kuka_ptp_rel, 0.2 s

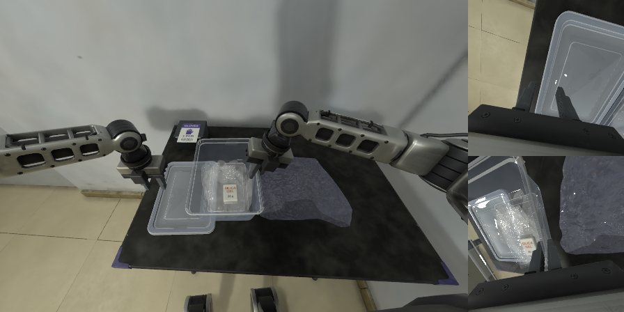R joints 62 41 -74 108 75 -78 67, 412 -95 110, 2 29 -96, -7 -95 -29, 7. L joints 77 47 -100 99 78 -73 51, 434 217 58, 0 0 -100, -7 -100 0, 40. Torso joints 414. Base. Head -5 48. Camera 119 -7 525, 67 -6 -74, -9 -100 0

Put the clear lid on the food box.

R: PTP_REL {A1 -0.12, A2 0.01, A3 -0.07, A4 -0.03, A5 -0.12, A6 0.13, A7 -0.04}
R: GRIP(0.0)
L: PTP_REL {A1 -1.12, A2 -1.22, A3 -1.89, A4 -2.41, A5 -0.75, A6 2.76, A7 -0.23}
SET_torso({t1 1.2})
